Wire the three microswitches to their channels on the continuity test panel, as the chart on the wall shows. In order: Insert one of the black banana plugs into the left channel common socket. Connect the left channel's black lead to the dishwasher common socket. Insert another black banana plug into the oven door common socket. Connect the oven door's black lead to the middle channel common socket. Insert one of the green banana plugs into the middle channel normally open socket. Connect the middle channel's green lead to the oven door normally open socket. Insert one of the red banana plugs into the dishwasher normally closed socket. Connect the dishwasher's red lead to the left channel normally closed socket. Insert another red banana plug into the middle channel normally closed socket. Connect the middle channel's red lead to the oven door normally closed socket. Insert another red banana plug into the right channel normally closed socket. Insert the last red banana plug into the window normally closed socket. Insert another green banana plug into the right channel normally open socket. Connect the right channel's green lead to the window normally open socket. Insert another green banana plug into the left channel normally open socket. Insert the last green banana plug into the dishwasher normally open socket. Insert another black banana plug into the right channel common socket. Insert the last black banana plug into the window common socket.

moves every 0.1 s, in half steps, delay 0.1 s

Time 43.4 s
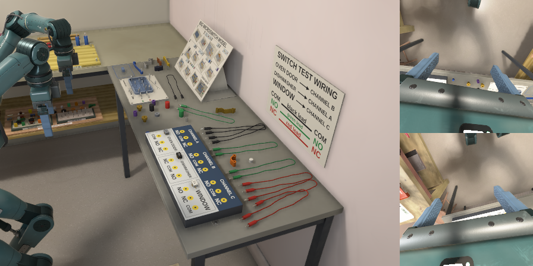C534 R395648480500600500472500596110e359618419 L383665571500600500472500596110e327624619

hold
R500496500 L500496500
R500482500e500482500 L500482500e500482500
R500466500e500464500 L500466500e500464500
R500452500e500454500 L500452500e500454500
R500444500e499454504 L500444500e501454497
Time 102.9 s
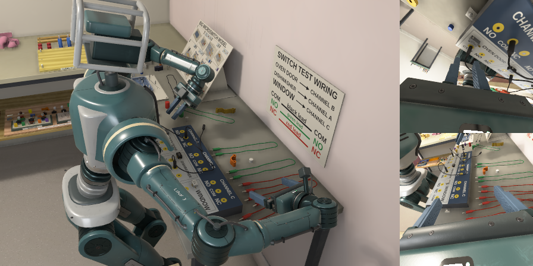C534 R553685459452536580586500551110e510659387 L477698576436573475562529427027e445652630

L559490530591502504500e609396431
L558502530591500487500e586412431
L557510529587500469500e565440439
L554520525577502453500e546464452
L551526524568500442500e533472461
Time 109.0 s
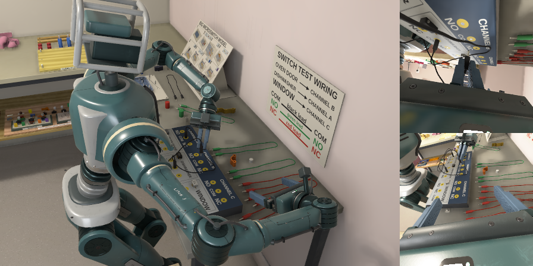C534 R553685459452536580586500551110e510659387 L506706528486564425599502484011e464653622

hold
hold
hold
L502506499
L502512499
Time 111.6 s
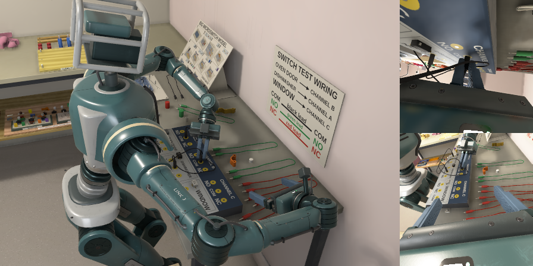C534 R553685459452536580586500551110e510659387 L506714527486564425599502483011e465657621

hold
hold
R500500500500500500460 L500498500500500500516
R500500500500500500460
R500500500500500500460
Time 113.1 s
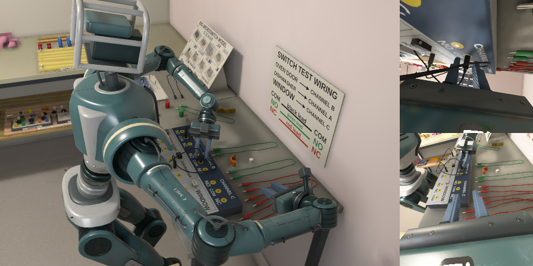C534 R553685459452536580586500551027e510659387 L506714527486565425599502484027e465656621

hold
L504488511
L512468528
R496500514498498501500 L526440542
R489504540497492499500 L541412543e494462506
R481508573494482496500 L546396545501498502500e498454501
R476512600492474494500 L538392548500494506500e492452503
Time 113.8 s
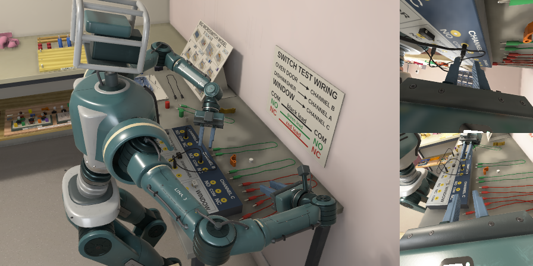C534 R552686465449537578584500554027e513660390 L513700535487565425599502484027e463649623

R473514616489466493500 L518414557500478523500e476460511
R470516619490460489500 L498444571502456546500
R470518617489456487500 L483472578501442563500
R470520617489454487500 L478488574500436572500
R471524614490452484500 L477494568497434575500
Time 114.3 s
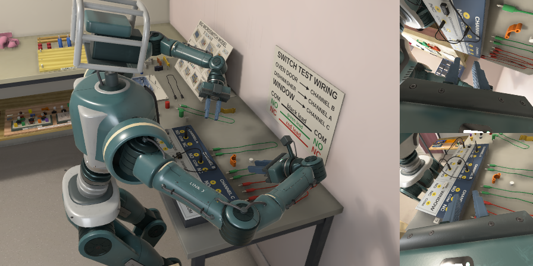C534 R545689491432547557564500577027e528665408 L514684550489562422595530511027e454643627

R472526612492452484500e550496641 L478496563498434577500
R472528612492452484500e535490647 L480496558497436580500
R472532612494454483500e521492654 L482498555495438580500
R473538609496454482500e503494658 L482500555493438581500
R473544609498456482500e488492662 L482498555491438582500e453510510
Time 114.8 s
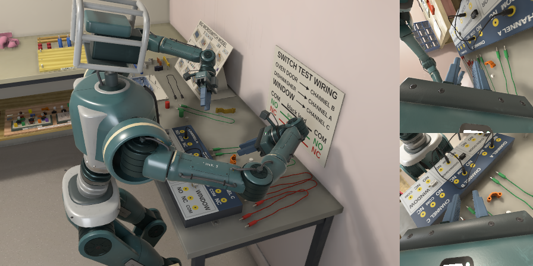C534 R537697523423561518522500597027e540664454 L509682568497553415527582551027e437642632

R473550603498462484500 L483500553491442582500e454518508
R475556592500470487500 L486502550489448576500e462516505
R482558581500476489500 L487500547488452574500
R487554560500484494500 L487500552487452577500
R491544539 L485502559485450582500
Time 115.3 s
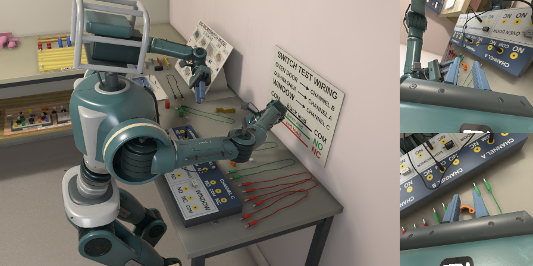C534 R532709545428569496495500600027e531664484 L505682580505546412452579539027e428644633

R496528518501498497500 L484504563483448584500
L484506567482450585500
L482508574478454582500
R502500499500502500500 L480510580479458573500e479516501
L481508571486472550500e485516501
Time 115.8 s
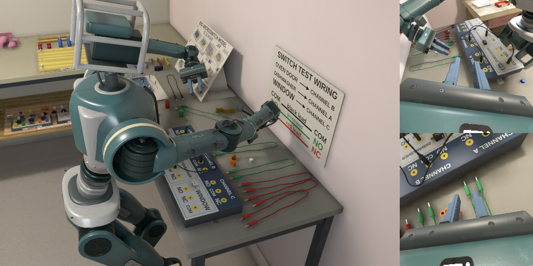C534 R531715550430571494491500600027e524665495 L500683597514538409403524496027e421646633

L483508555494486525500
L491504529499498509500
R500500500
L500500500500500500500
hold
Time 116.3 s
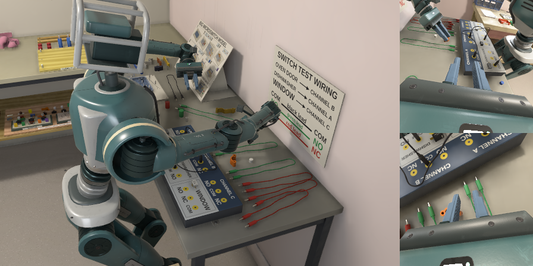C534 R531715550429571494492500600027e524665494 L497685609517536408402500482027e419649633

hold
R489510500
R479524501
R472532499
R470534500
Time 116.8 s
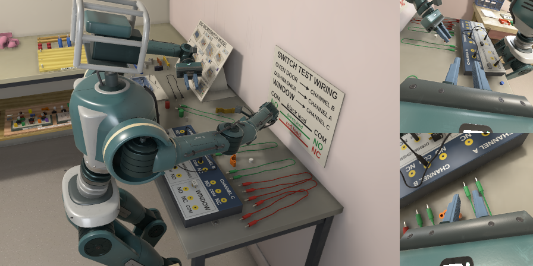C534 R529717550430571494492500600027e526667492 L497685609517536408402500481027e419649633

R477530500
R485526499
R496520499
R499514498
R500508500
